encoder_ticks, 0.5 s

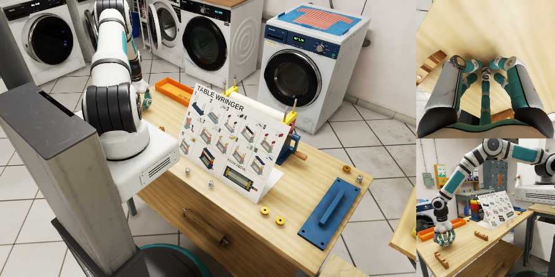R joints -51 68 71 0 41 145, 463 499 29, 0 0 -100, -6 -100 0, 36, tips 0 -26 147, 24 -8 147, 15 21 147, -15 21 147, -25 -8 147. Torso joints 817. Base. Camera -219 -546 879, 56 50 -67, 66 -75 -1
1468,2821,2853,2048,2517,3693,36,0,-26,147,24,-8,147,15,21,147,-15,21,147,-25,-8,147,817,0,0,2048

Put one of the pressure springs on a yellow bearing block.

1468,2833,2847,2048,2511,3693,36,0,-26,147,25,-8,147,15,21,147,-15,21,147,-25,-8,147,817,0,0,2048
